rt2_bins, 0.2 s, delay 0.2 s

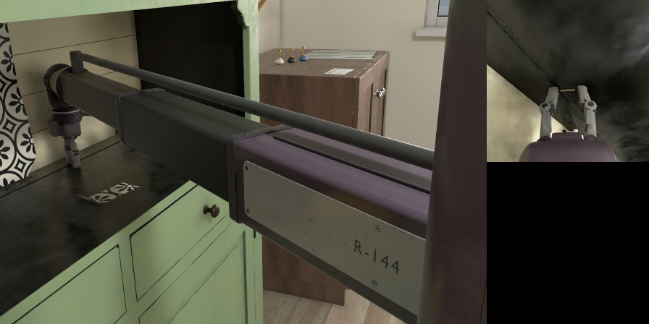R 1125 240 11, 0 0 -100, -97 -26 0, 30. Camera -110 292 402, 88 -35 -33, -38 -93 -3

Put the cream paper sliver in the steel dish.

0 129 128 127 128 128 128 255
